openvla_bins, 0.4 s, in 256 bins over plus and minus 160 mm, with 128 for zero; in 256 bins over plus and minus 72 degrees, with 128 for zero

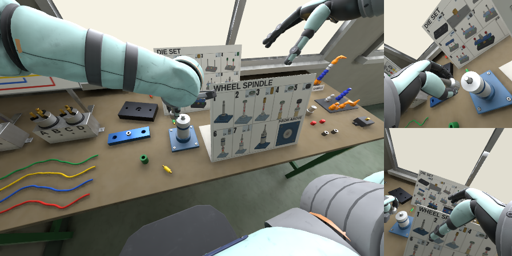R 189 -174 283, -51 56 66, -7 -79 62, 81, tips 13 -10 103, 18 89 104, 3 90 105. L -61 -51 435, -4 62 79, 46 71 -53, 20, tips 13 -24 104, 20 -57 105, 5 -57 105. Base. Head -19 44. Camera 492, 5 -62 -79

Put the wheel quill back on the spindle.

128 128 128 128 128 128 255 128 128 128 128 128 128 128 128 128 150 119 132 129 125 123 18 128 128 128 128 128 128 128 128 128 128 128 128 128 128
